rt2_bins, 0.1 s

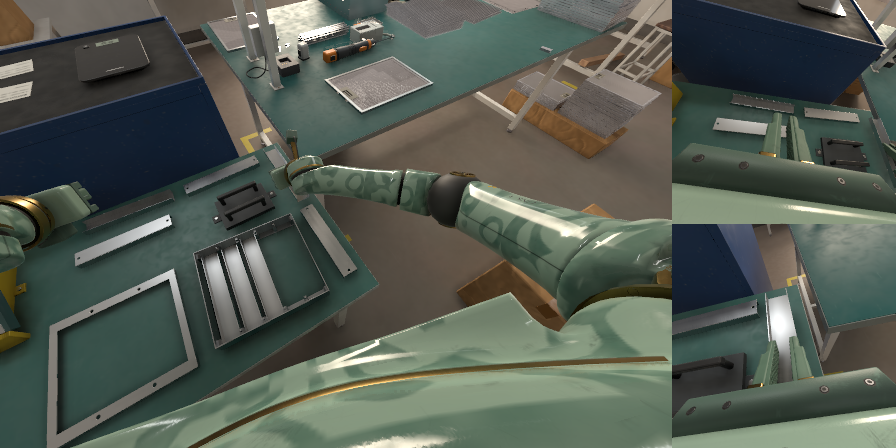R 663 -26 49, 77 21 -60, 26 -97 0, 17. L 526 335 230, 81 13 -58, 16 -99 0, 9. Base. Head -17 59. Camera 149 -20 565, 49 -15 -86, -30 -95 0

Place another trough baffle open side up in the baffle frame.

0 113 130 133 126 129 126 209 128 128 128 128 128 128 233 128 128 128 128 128
